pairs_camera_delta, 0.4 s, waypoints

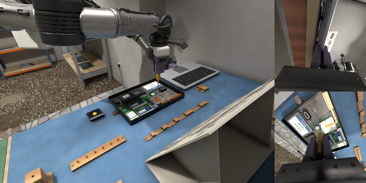R 91 -95 621, 7 84 54, 24 51 -82, 16. L 244 -154 942, 55 42 -72, -6 -84 -54, 5. Base. Camera 406, -7 -84 -54

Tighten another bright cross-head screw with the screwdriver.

R: position x=-1 y=-1 z=+1 rotation rx=-4.1 ry=-47.4 rz=-30.6 grip=-16 | L: position x=+0 y=+0 z=+0 rotation rx=-0.1 ry=+0.1 rz=-0.2 grip=-5 | base forward=+0 left=+0 turn_left=+0.0
